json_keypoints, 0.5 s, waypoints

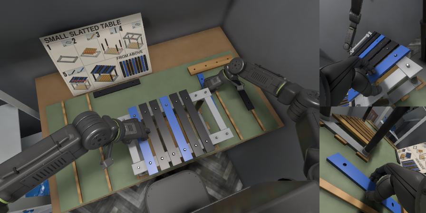R 508 -282 31, 0 0 -100, 10 99 0, 25, tips 12 20 104, 20 57 106, 5 57 105, -9 36 47, -18 35 43. L 358 120 250, 0 8 -100, 0 100 8, 35, tips 13 -15 105, 20 -62 106, 5 -64 105, -8 -34 56, -18 -34 49. Base. Camera 212 102 847, 35 -15 -92, -35 -94 2
{"right": {"points": [508.2, -282.0, 150.7, 506.0, -303.8, 30.6, 510.6, -259.4, 30.7], "thumb": [12.0, 20.0, 104.3], "index": [20.1, 56.9, 105.6], "middle": [5.3, 57.4, 105.1], "ring": [-8.9, 35.8, 46.8], "little": [-18.5, 35.1, 43.0]}, "left": {"points": [357.3, 110.0, 369.7, 357.9, 147.1, 252.3, 357.8, 92.3, 247.9], "thumb": [12.6, -15.3, 104.8], "index": [19.6, -61.6, 105.6], "middle": [5.2, -64.1, 105.3], "ring": [-8.5, -33.6, 55.7], "little": [-18.3, -33.5, 49.1]}, "base": [0.0, 0.0, 0.000]}

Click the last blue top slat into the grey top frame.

{"right": {"points": [505.8, -281.0, 183.9, 504.3, -295.7, 63.9, 507.2, -265.7, 63.9], "thumb": [14.6, 41.7, 97.5], "index": [18.1, 45.2, 102.6], "middle": [4.9, 48.3, 101.9], "ring": [-9.1, 36.0, 46.5], "little": [-18.1, 35.1, 43.0]}, "left": {"points": [384.9, 114.7, 382.4, 380.2, 160.5, 266.4, 386.1, 92.7, 259.5], "thumb": [12.6, -13.3, 104.8], "index": [22.6, -76.0, 105.8], "middle": [6.2, -72.2, 106.3], "ring": [-8.5, -33.5, 55.6], "little": [-18.0, -33.6, 48.9]}, "base": [-0.1, 0.0, 0.000]}
